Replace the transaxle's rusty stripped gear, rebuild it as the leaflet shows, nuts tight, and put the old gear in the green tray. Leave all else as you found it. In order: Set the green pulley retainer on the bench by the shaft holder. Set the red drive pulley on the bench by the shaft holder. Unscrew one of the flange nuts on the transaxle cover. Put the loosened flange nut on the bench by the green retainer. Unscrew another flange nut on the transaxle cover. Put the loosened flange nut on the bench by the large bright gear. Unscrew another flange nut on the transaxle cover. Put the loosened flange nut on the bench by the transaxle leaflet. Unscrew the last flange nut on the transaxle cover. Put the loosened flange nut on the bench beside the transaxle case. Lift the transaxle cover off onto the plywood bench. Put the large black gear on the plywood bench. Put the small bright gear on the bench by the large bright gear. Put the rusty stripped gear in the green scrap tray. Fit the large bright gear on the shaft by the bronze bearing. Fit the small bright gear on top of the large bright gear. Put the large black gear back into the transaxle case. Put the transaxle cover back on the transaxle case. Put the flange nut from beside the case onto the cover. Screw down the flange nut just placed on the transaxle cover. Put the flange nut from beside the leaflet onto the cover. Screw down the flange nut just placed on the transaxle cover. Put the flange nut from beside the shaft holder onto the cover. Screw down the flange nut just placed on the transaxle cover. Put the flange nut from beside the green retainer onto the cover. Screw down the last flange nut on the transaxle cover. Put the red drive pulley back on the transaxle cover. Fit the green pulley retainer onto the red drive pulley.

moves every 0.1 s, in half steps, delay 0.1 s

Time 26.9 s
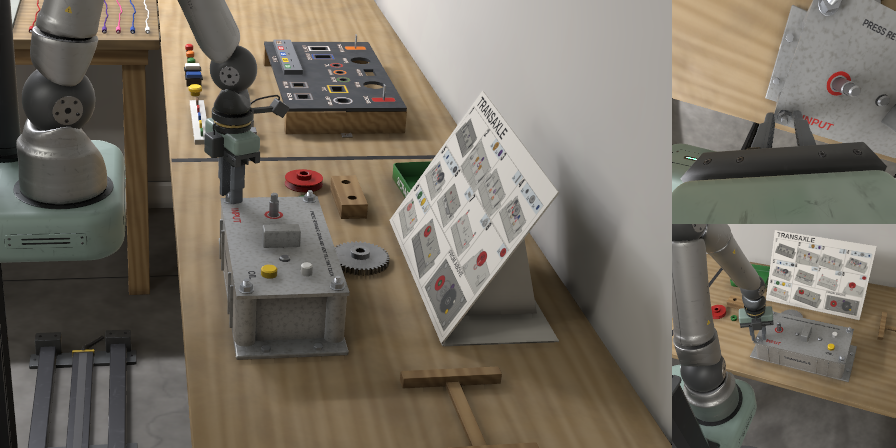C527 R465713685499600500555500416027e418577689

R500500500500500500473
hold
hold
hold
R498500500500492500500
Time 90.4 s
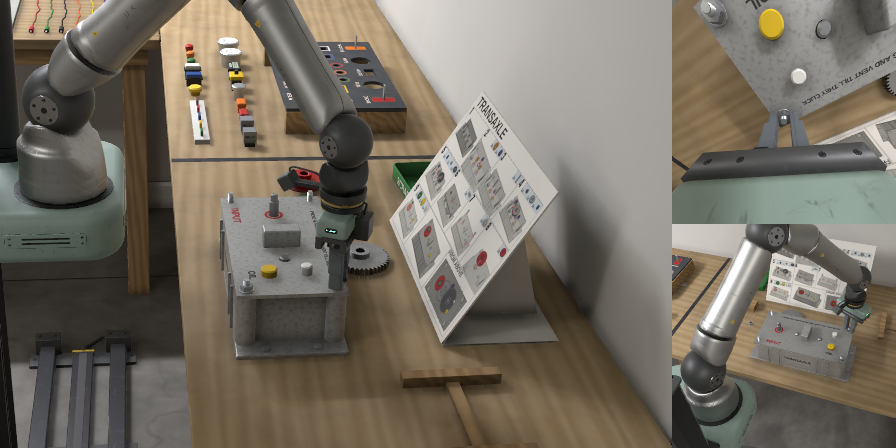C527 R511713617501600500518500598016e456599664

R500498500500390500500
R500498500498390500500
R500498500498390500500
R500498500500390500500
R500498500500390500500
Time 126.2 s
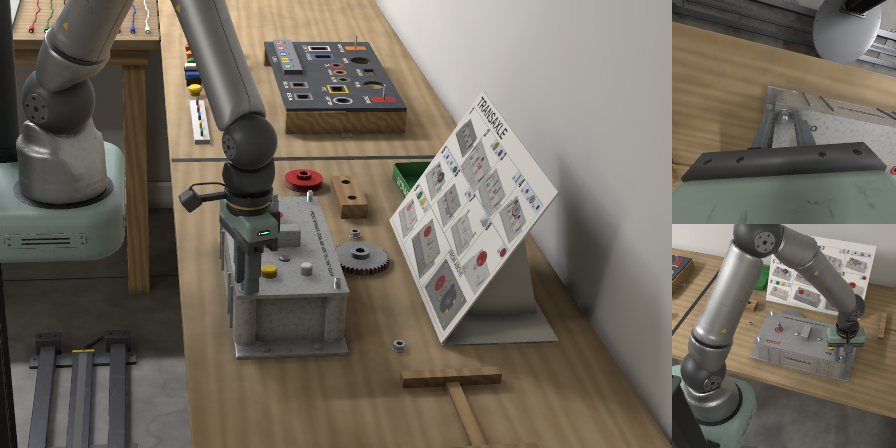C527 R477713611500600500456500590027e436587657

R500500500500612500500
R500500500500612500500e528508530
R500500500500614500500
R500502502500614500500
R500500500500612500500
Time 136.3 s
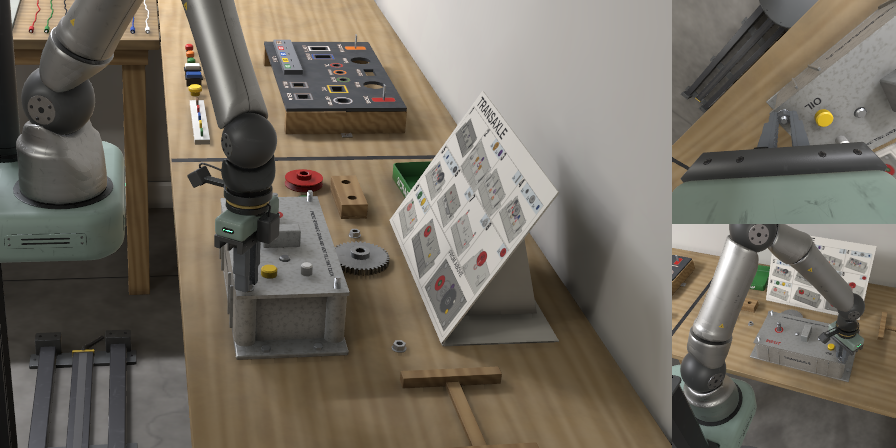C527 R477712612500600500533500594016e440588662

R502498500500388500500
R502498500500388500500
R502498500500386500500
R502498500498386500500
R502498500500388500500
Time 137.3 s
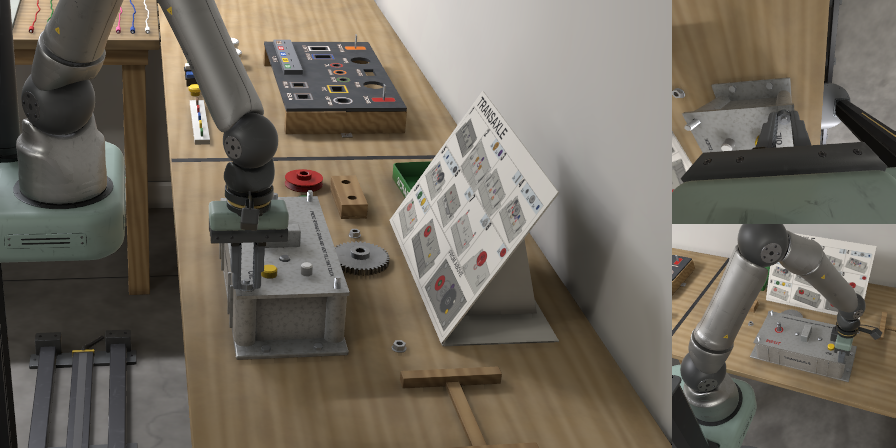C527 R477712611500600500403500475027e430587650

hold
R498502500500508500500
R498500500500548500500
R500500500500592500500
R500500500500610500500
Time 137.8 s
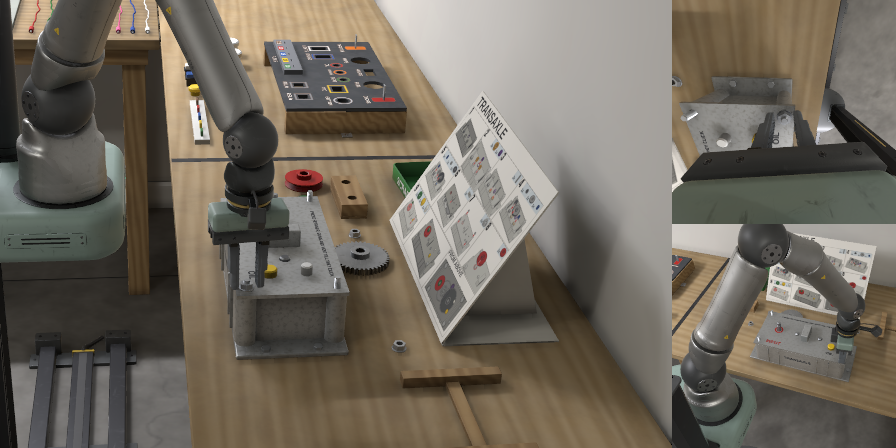C527 R477712611500600500402500481027e430586650

R500500500500612500500
R500500500500614500500
R500500500500614500500
R500500500500614500500
R500502500500614500500
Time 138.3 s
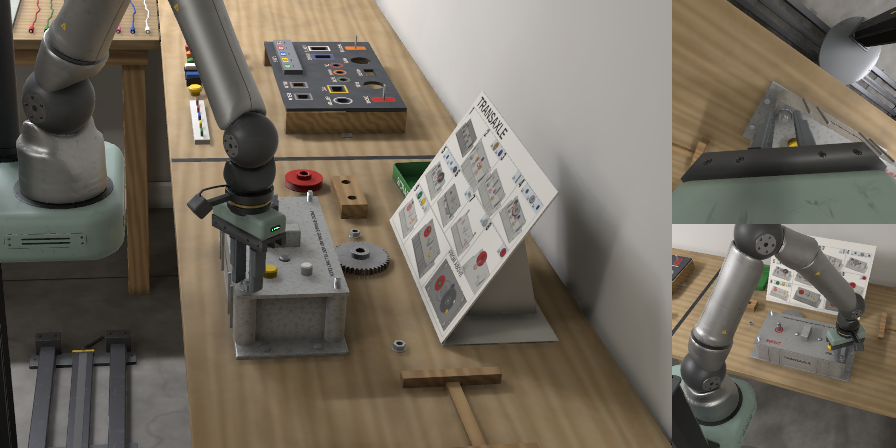C527 R477712611500600500437500577027e435587656

R500502500500612500500
R500500500500612500500
R498498500500614500500e524506529
R498500500500614500500
R500502502500612500500
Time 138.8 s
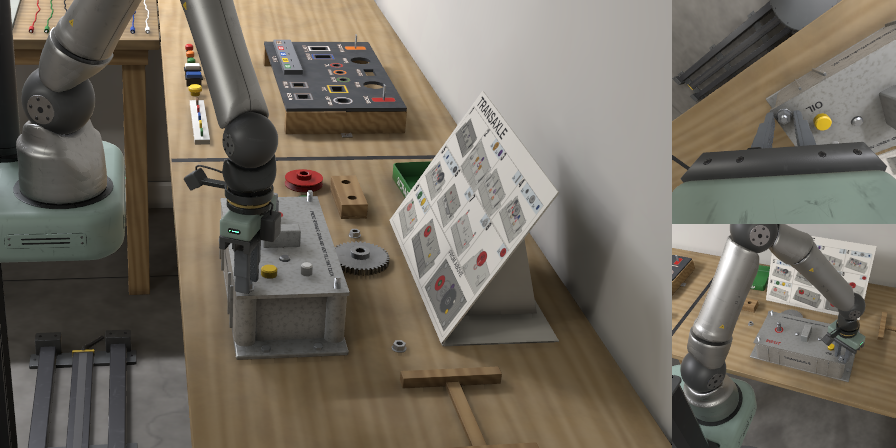C527 R477712611500600500540500592027e441588662

R500500500500612500500
R500500500500612500500
R500500500500614500500
R500500500500614500500e531516533
R500500500500612500500
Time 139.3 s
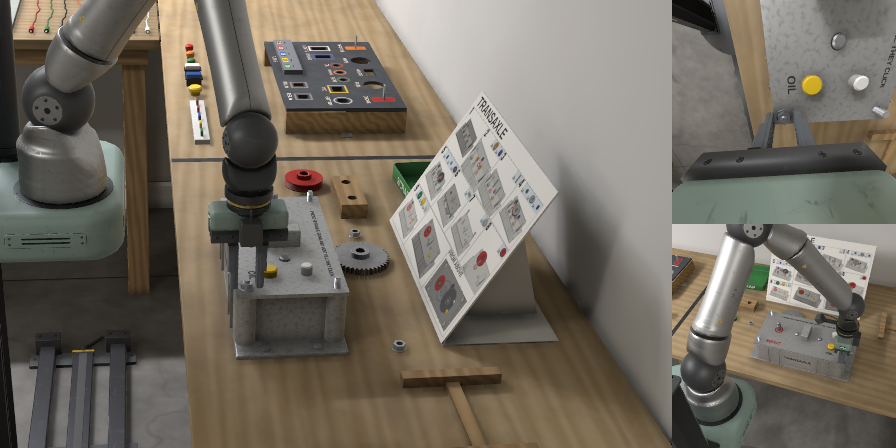C527 R477712612500600500600500507027e448591670

R500500500500612500500
R500500500500614500500
R500502500498614500500
R500502500498612500500
R498500500500612500500e536534534
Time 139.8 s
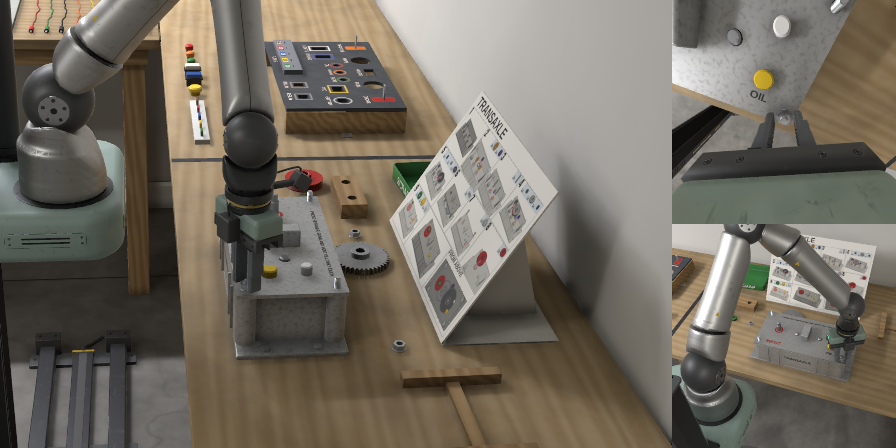C527 R477712612500600500552500415027e457597679

R500500498500606500500
R502500500500566500500
R500500500
hold
hold
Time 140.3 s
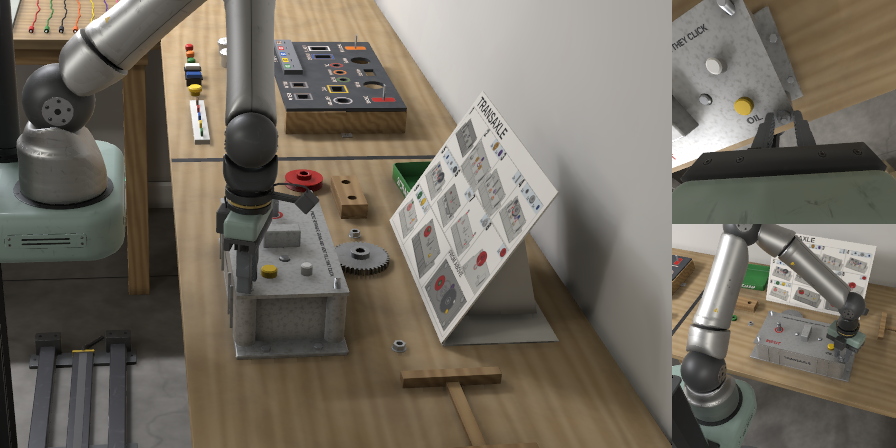C527 R477712611500600500482500402027e463603685

R500500500500500500473
hold
hold
hold
R500500500500492500500
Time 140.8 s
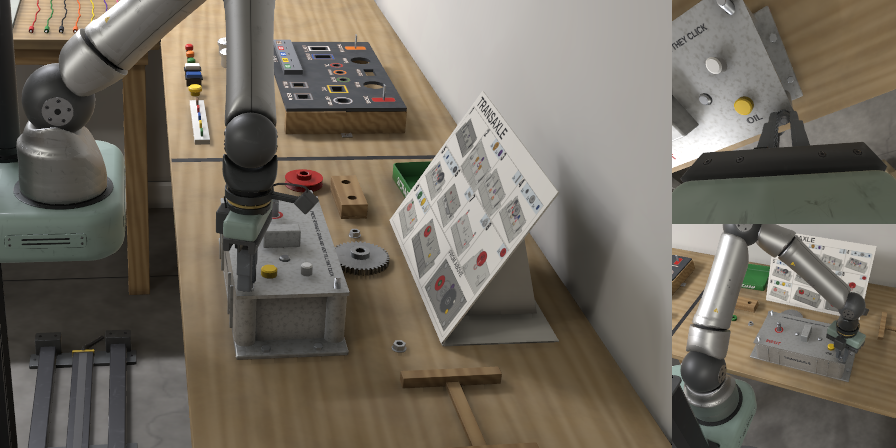C527 R477712612500600500482500402016e463603685

R500500500500452500500
R500500500500408500500
R500500500500390500500
R500500500500386500500
R500500500500386500500
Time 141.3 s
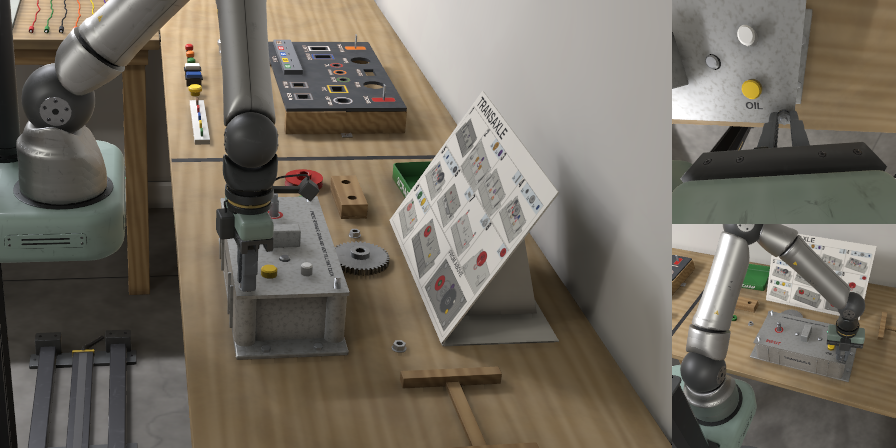C527 R477712612500600500540500408016e458598680

R500500500500388500500e472478470
R500500500500388500500
R500500500500386500500
R500500500500386500500
R500500500500388500500
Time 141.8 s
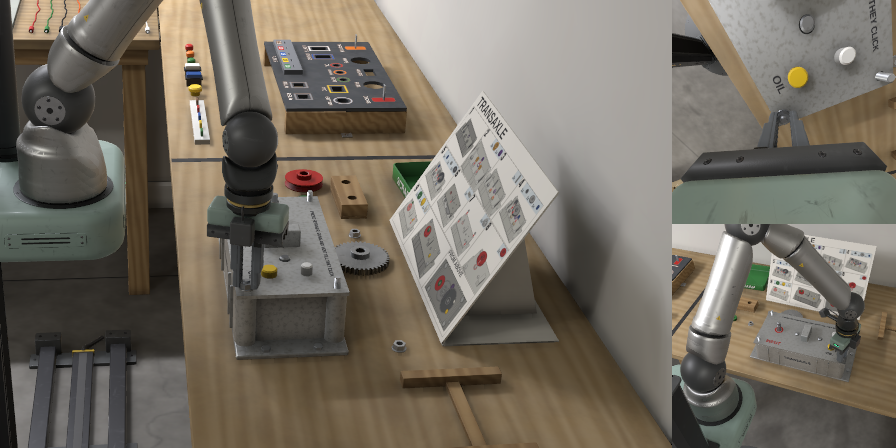C527 R477712612500600500600500493016e449591671

R500500500500388500500
R500500500500386500500
R502500500500386500500
R502500500500388502500
R502500500500388500500
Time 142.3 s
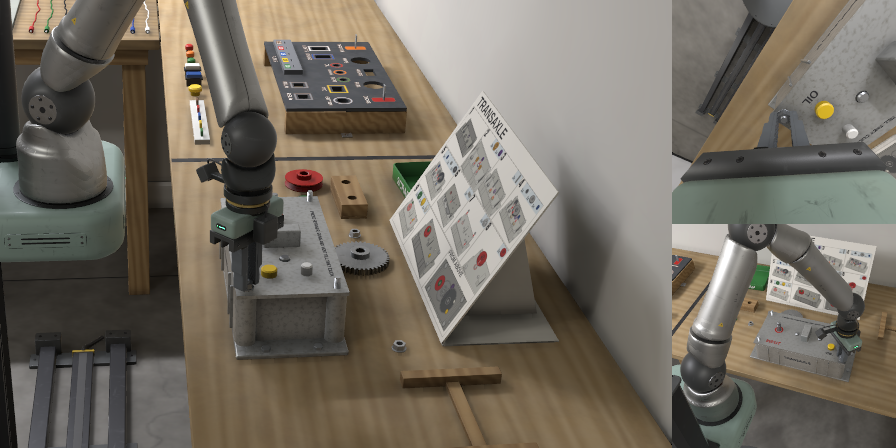C527 R477712612500600500552500585016e441588663

R502500500500388500500e483496482
R502500500500388500500
R502500500500386500500
R502500500500386500500
R502500500500388500500
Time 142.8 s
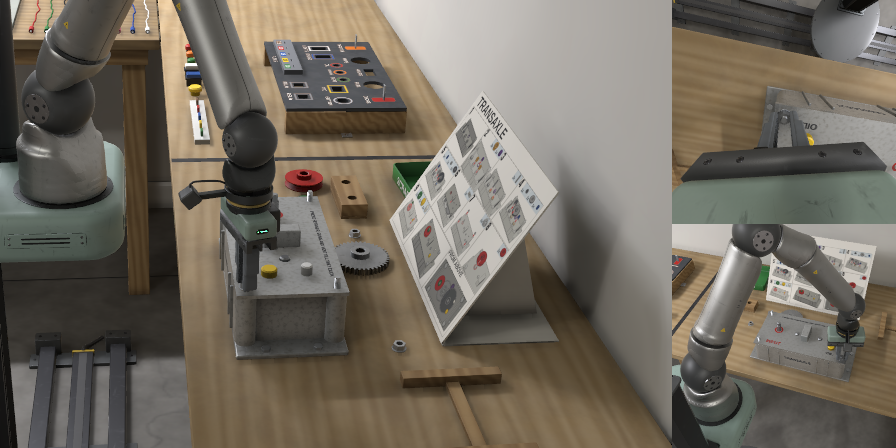C527 R477712612500600500448500586016e436587657

R502500500500388500500
R502500500500386500500
R502500500500386498500
R502500500500396498511
R502500500500436500500
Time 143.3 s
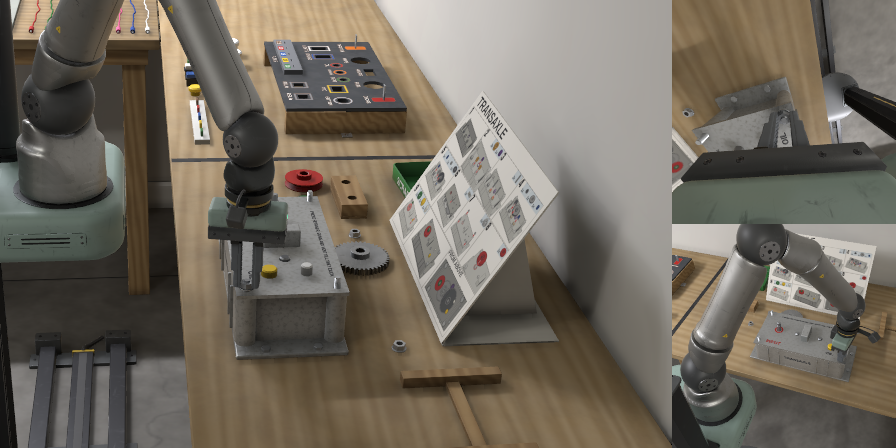C527 R477712611500600500400500494016e430586650

R500500500500478500500
hold
R498500500500510500500
R500500500500550500500
R500500502500592500500
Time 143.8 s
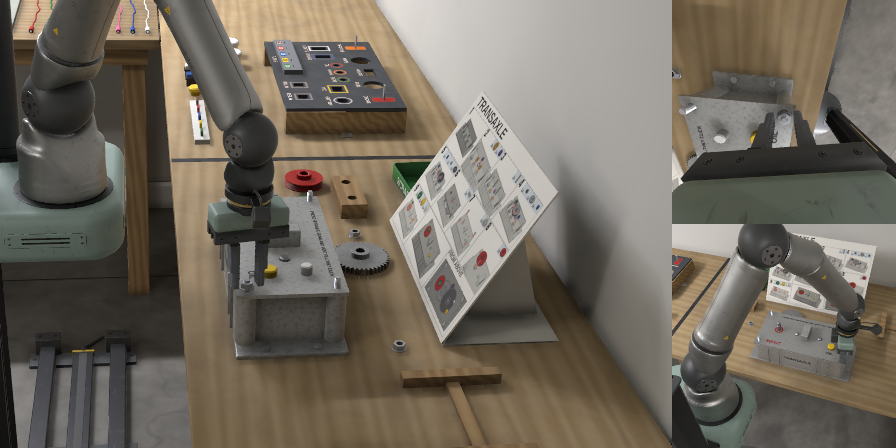C527 R477712611500600500406500466027e429586649

R500500502500610500500
R500500500500612500500
R500500498500612500500e523502525
R500500500500612500500
R500500500500614500500
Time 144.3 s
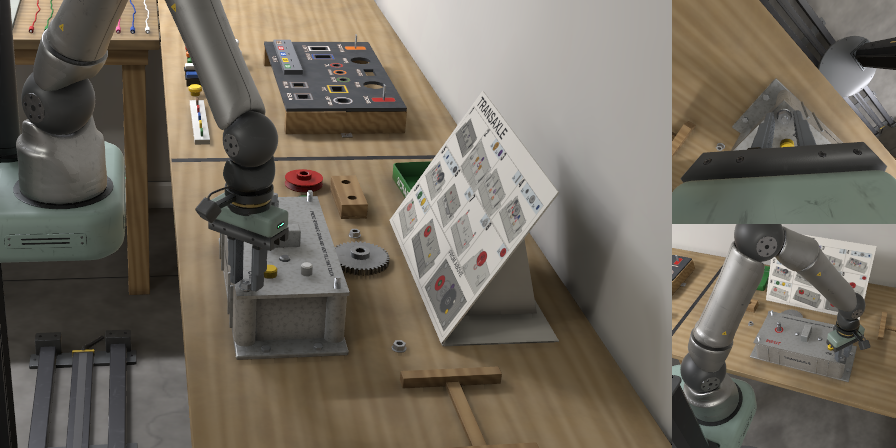C527 R477712611500600500421500562027e434587655

R500500500500614500500
R500502500500614500500
R500502500500612500500
R500500500500612500500
R500500500500614500500
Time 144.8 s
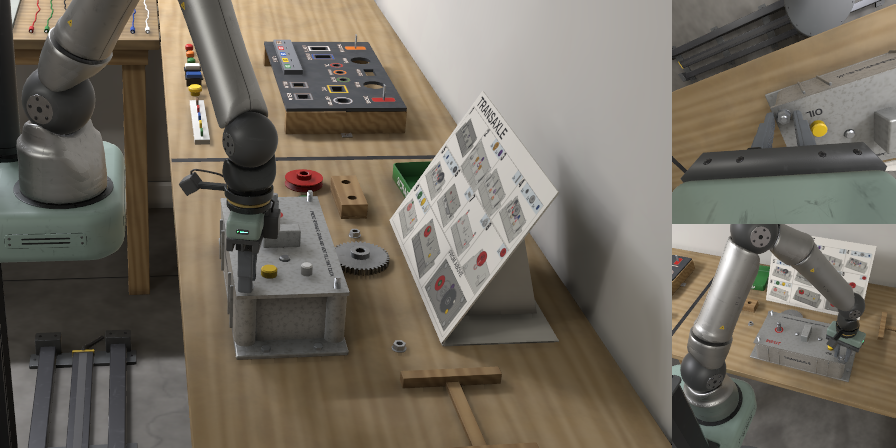C527 R477712611500600500519500598027e439588661

R500500500500614500500
R500500500500612500500e526510530
R500500500500612500500
R500500500500614500500
R500500498500614500500
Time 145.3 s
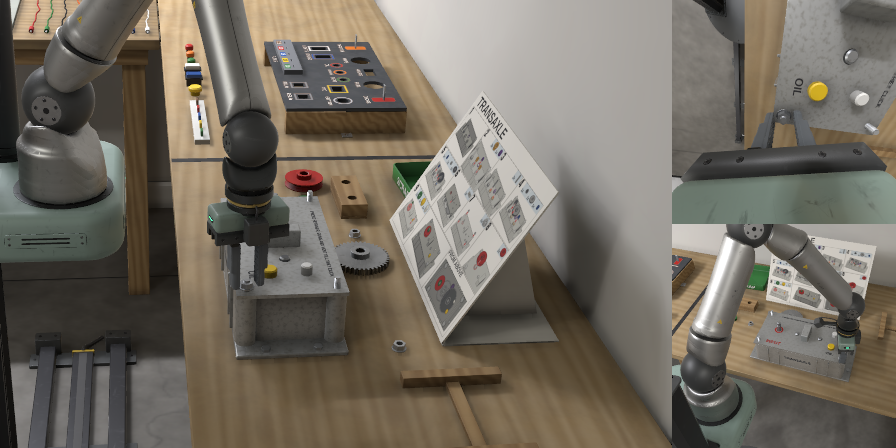C527 R477712612500600500592500539027e446590669

R498500500500612500500
R500500500500612500500e534520535
R500502500500612500500
R500502500500614500500
R498500500500614500500
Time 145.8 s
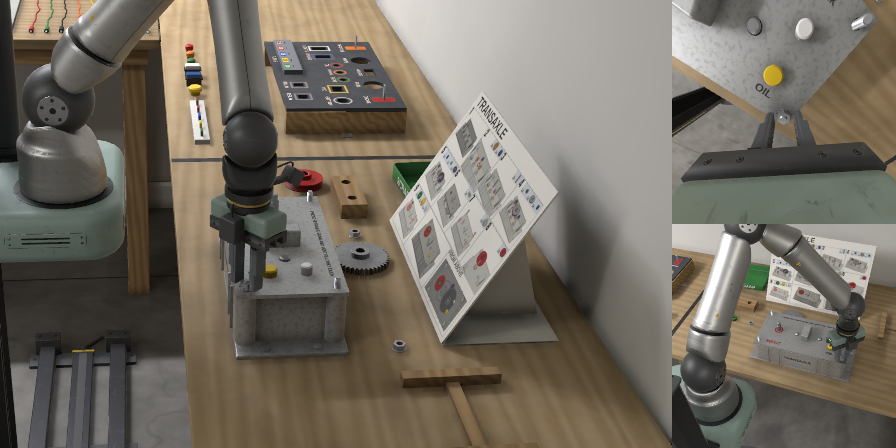C527 R477712611500600500570500428027e455595677

R498500500500612500500
R500500500498604500500
R500500500498564500500
R500500500500522500500
hold
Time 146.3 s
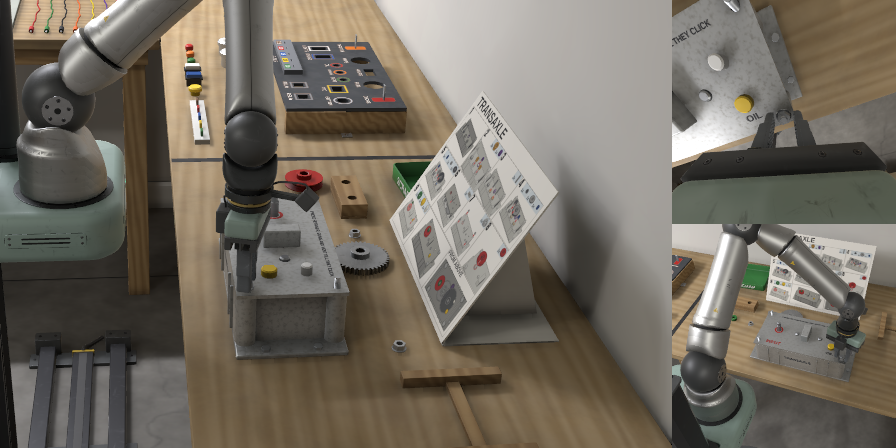C527 R477712611500600500487500401027e462602685

hold
R500500502500498500473
R500500500
hold
hold
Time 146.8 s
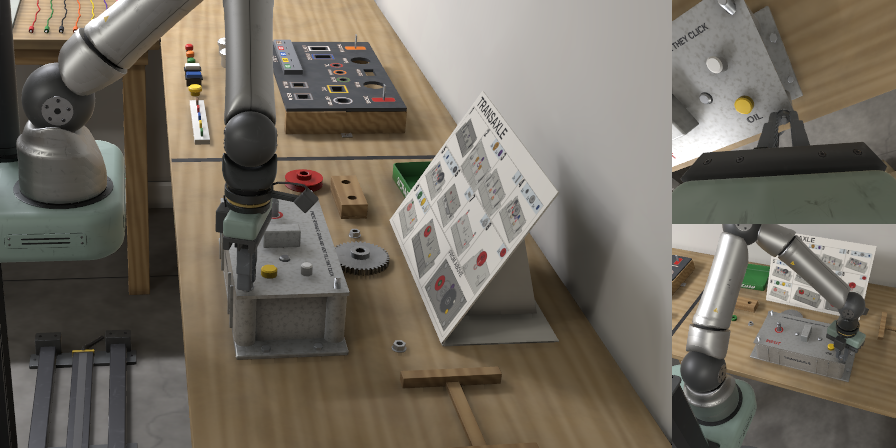C527 R477712612500600500483500402016e462602685

R500500500500492500500
R500500500500454500500e490490492
R500500500500412500500
R500500500500394500500
R500500500500392500500
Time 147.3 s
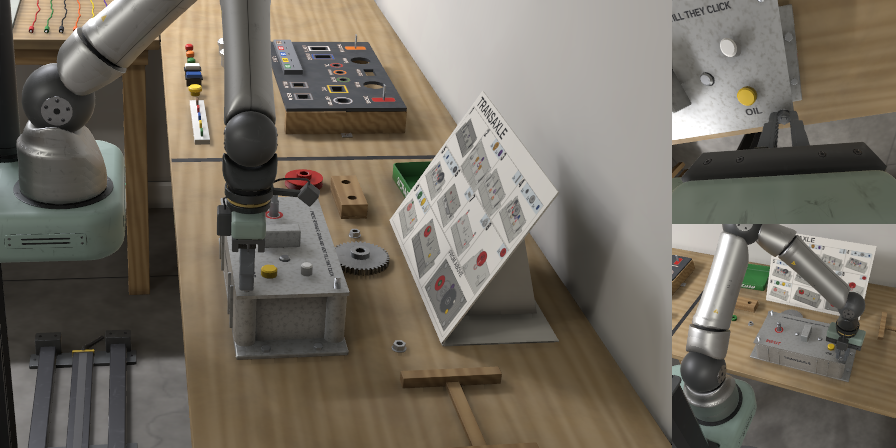C527 R477712612500600500518500402016e460600683

R500500500500392500500
R500500500500390500500
R500500500500390500500
R500500500500390500500
R500500500500390500500
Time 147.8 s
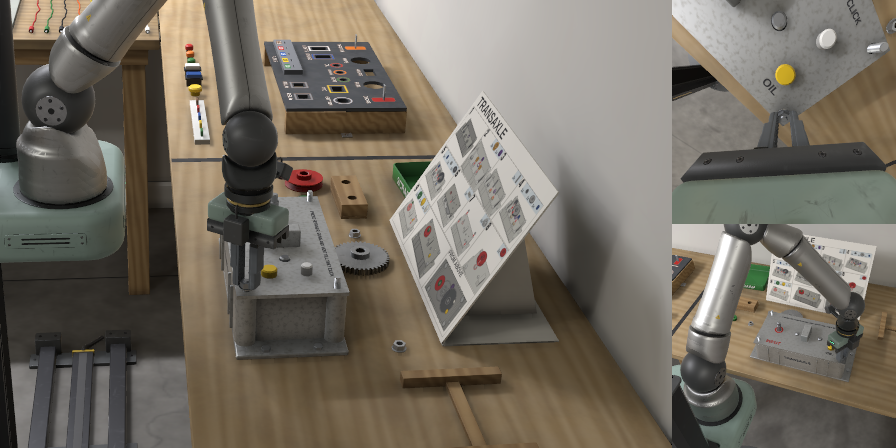C527 R477712611500600500594500466016e450592673

R500500500500392500500
R500500500500392500500
R500500500500390500500e480492478
R500500500500390500500
R500500500500392500500
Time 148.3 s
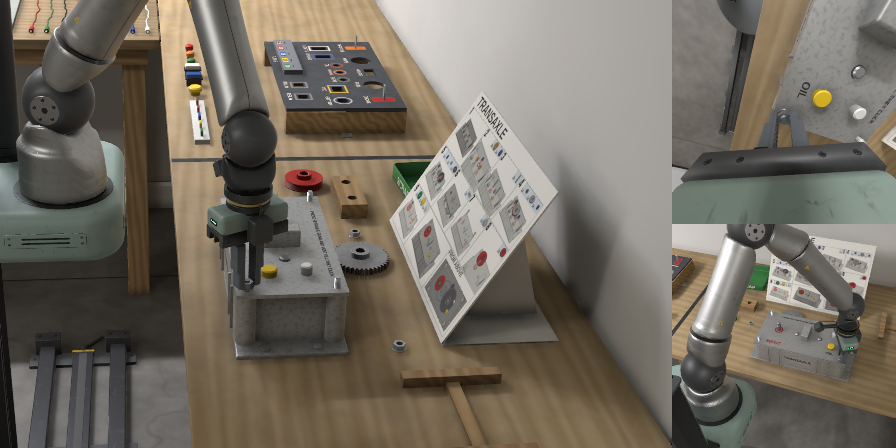C527 R477712611500600500576500565016e443589666

R500500500500390500500
R500500500498390500500
R500500500500392500500
R500500500500392500500
R500500500498390500500
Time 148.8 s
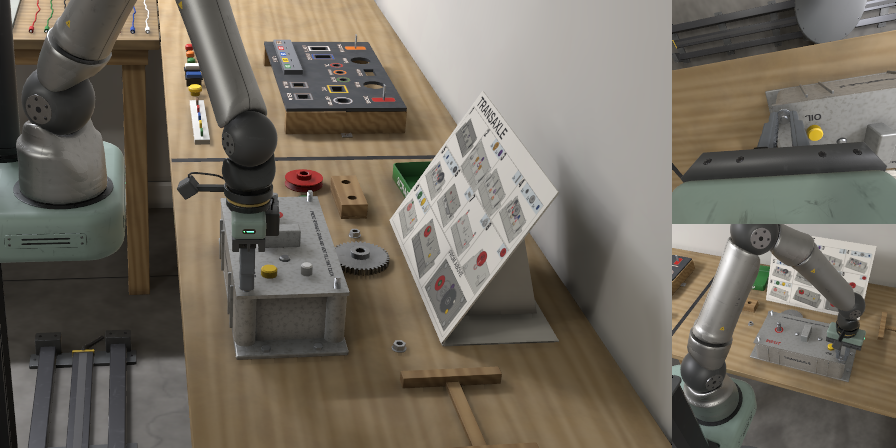C527 R477712612500600501481500598016e437587659

R500500500500390500500
R500500500500390500500
R500500500500392500500
R502500500500392500500
R502498500500398500500
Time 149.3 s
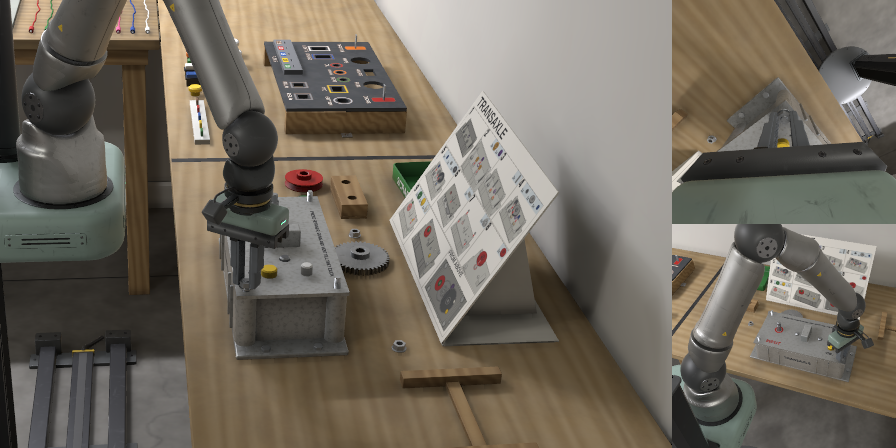C527 R477712612500600501405500532016e432586653

R500496500500436500500
R500492500
hold
R500498500
hold
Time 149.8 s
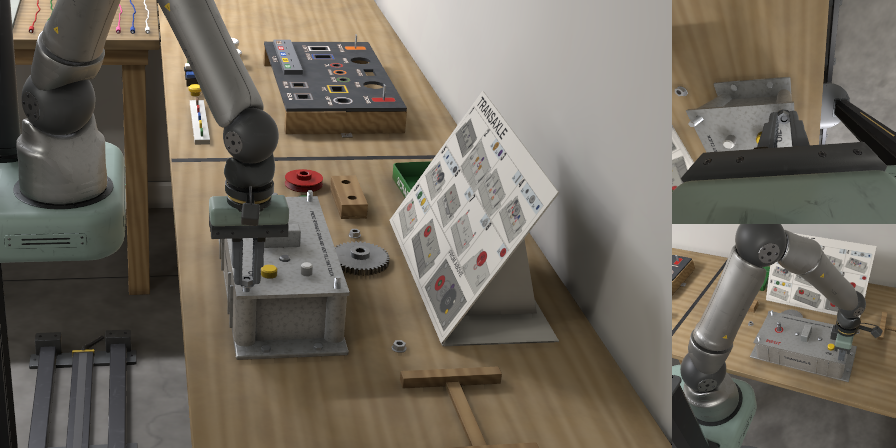C527 R477710612500600500401500483016e429586650

hold
R500482500500514500500
R501468498500528500500
R504474483500538498500
R508490465500546500500
R512516441500560500500
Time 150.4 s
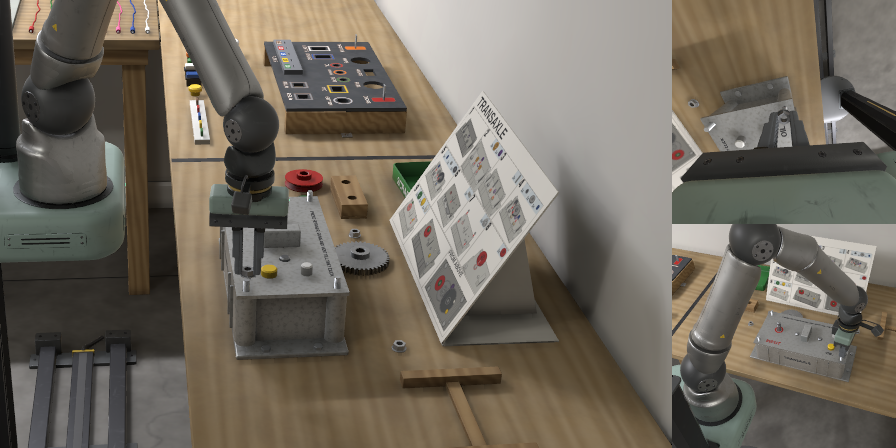C527 R477706611500600500400500498016e427585653

R514540426500576500500e553538464
R514556424500584500500
R514566433498586500500
R509580446498586500500
R507588463500582498500
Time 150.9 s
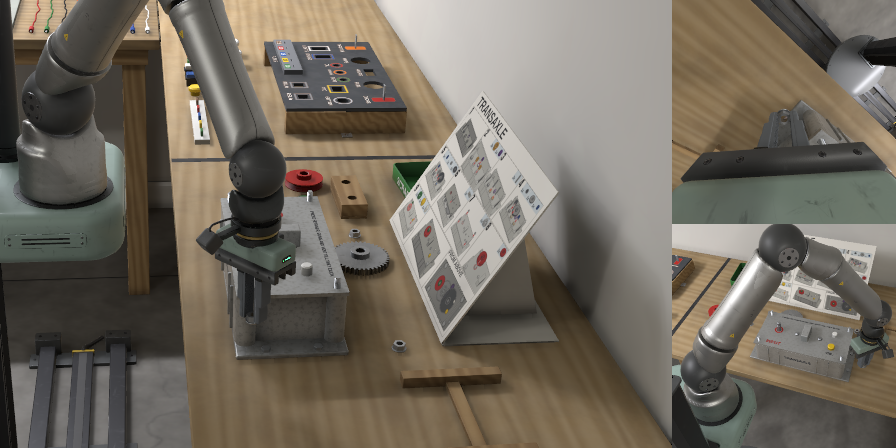C527 R481717592500600501426499568016e441595643

R505578480500572498500
R502562491500556500500
R500540498500538500500
R500522500500524500500
R500512500498512500500
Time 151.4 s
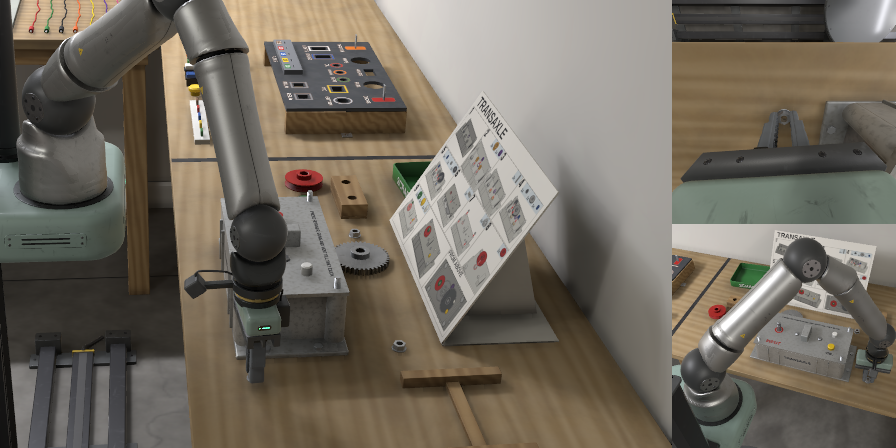C527 R482736586500600501478499598016e452608637

R500508500500504500515
hold
hold
R500500502
hold
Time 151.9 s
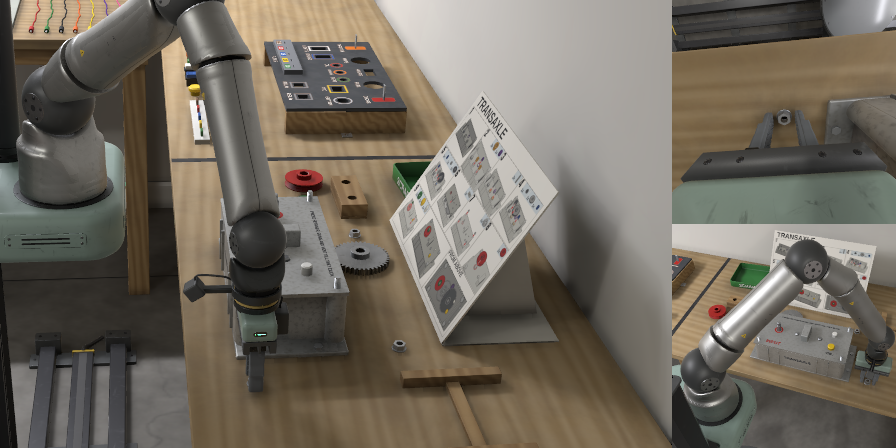C527 R482738586500600500484500599031e453609636

hold
R500484500
R500464500500500500512
R501440504
R502422510
R502412522e476450551
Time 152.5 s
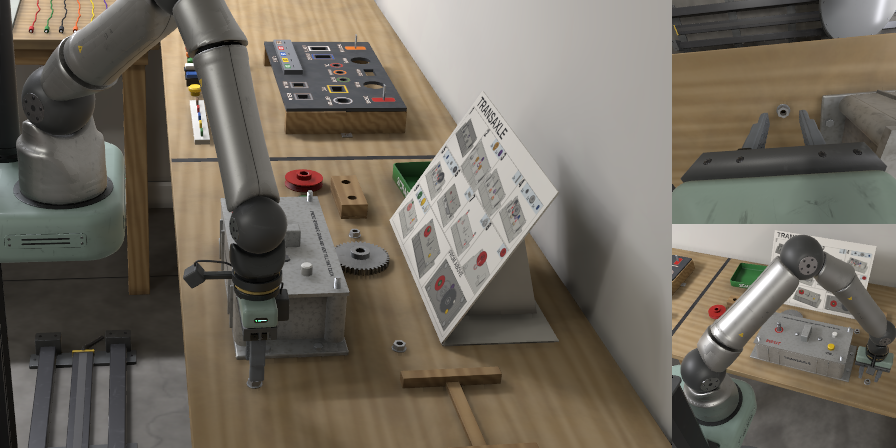C527 R482732587500600500484500599043e451605639

R503414536
R506422554
R507436568
R509454584
R511470592
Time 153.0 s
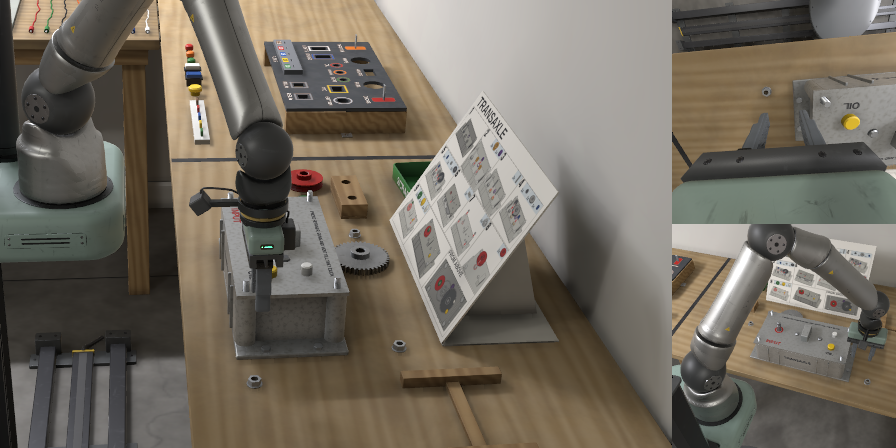C527 R483709597500600500484500599043e442591655

R510484596
R510494598
R510500598
R510502598
R510502596
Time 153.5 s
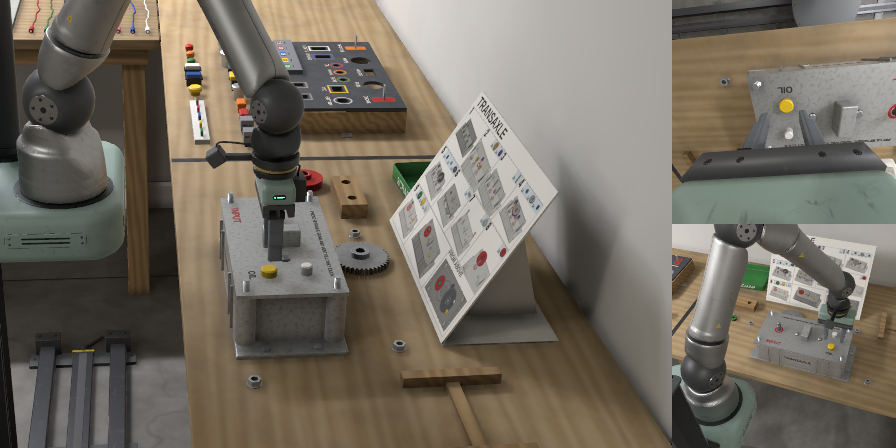C527 R486703623500600500484500599043e435584669

R509502593
R507502577
R506500556
R503500530
hold
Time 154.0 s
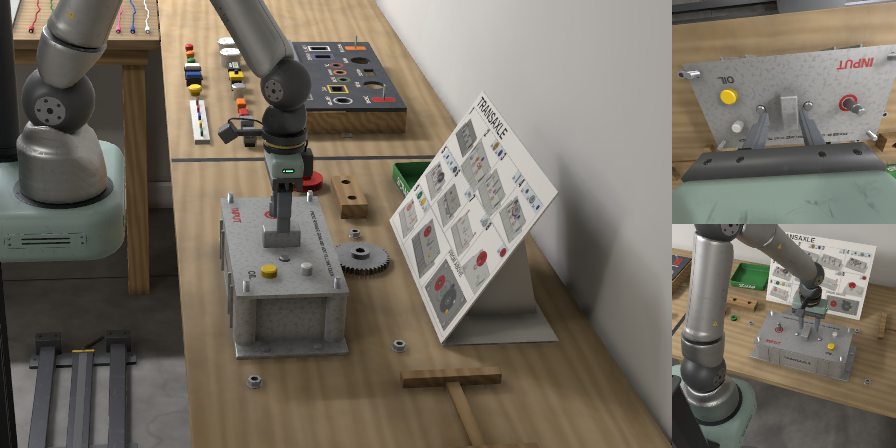C527 R488704648500600500484500599043e431581677

hold
hold
R500516500
R500532500
R500534500
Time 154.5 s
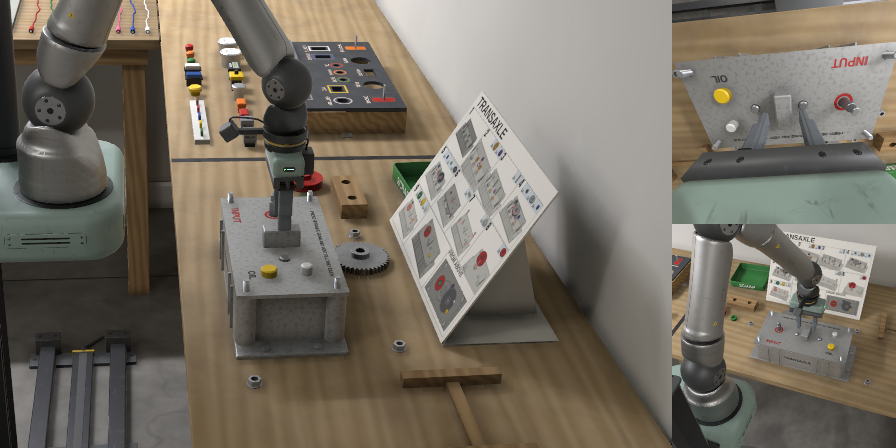C527 R488705649500600500484500599043e432582677

R500528500
R500520500
R500510500
hold
hold
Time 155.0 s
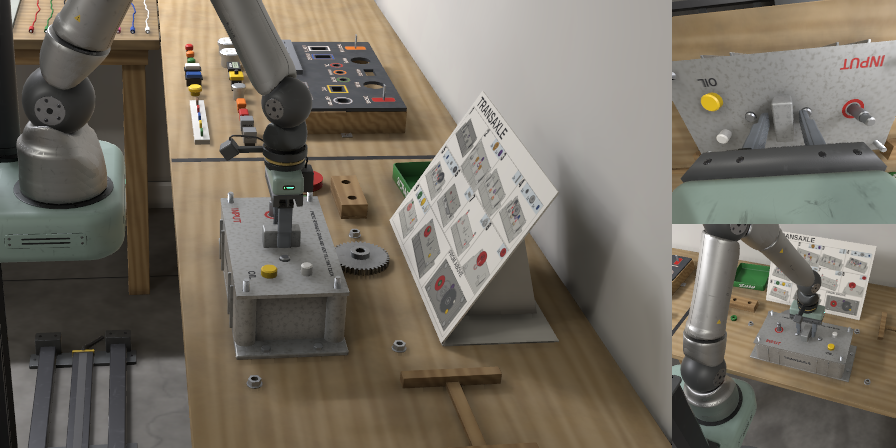C527 R489712649500600500484500599043e437584676

R500502500500500500460
R500502500500500500460
R500500500500500500474
hold
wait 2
R500482500
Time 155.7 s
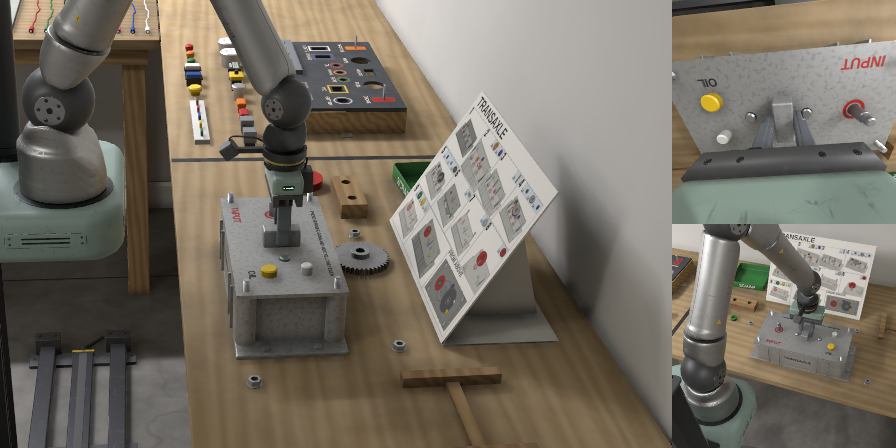C527 R489712649500600500484500599026e437584676

R500464500
R500452500
R500444500
R502442500
R501446504
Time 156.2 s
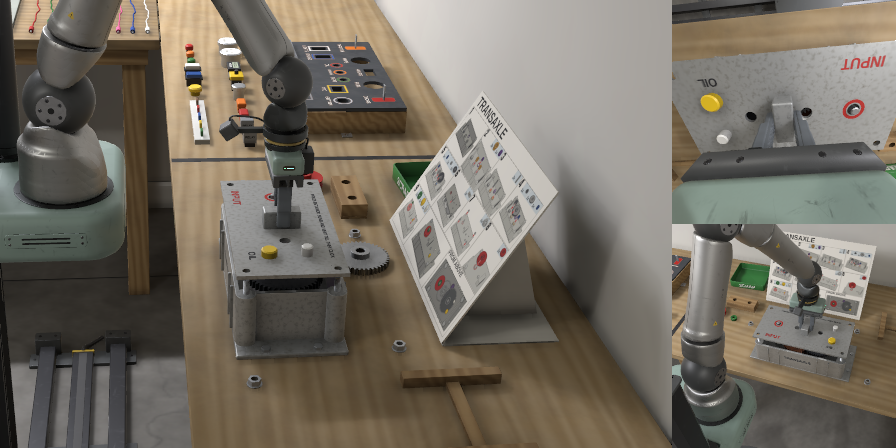C527 R488702649500600500484500599026e431581677

R493452522
R487454547
R479462573
R476474591
R471486598
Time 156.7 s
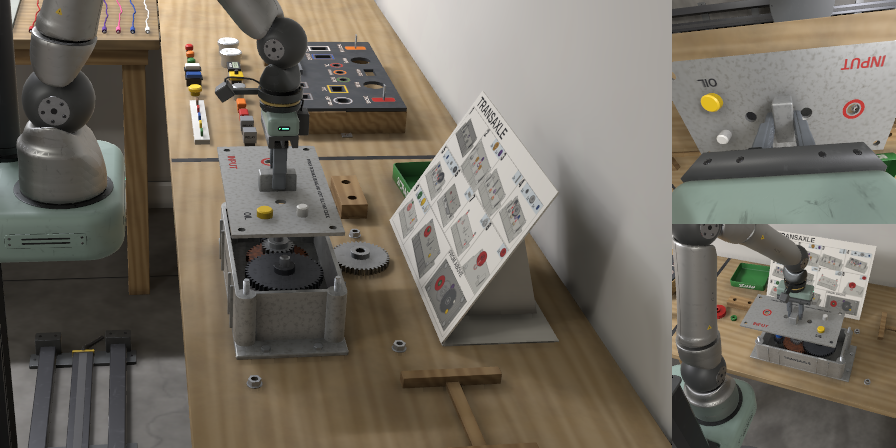C527 R485692662500600500484500599026e418577680

R472490600
R472494602
R472498602
R472500600
R472502600
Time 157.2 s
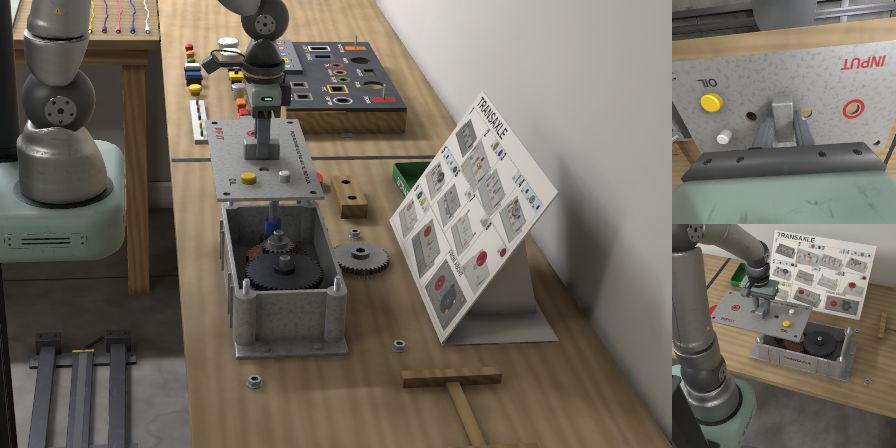C527 R477691690500600500484500599026e408575683

R472506600
R471512598
R473522596
R474530593
R475542589
